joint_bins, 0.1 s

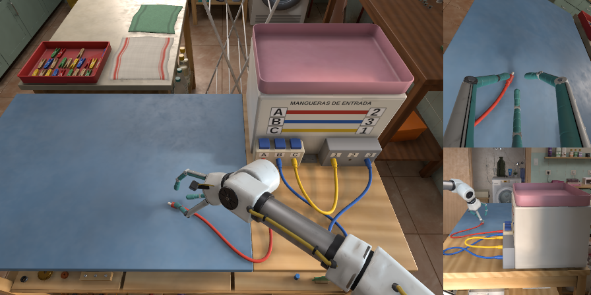R joints 36 98 -36 137 115 -40 55, 470 -241 59, 31 64 -70, 90 -44 0, 40, tips 0 -26 200, 23 13 199, -23 13 199. Torso joints 259. Camera 90 -315 771, 61 -7 -79, -12 -99 0

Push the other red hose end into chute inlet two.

128 121 128 123 130 120 118 58 128 128 128 128 128 128 128 128 128 128
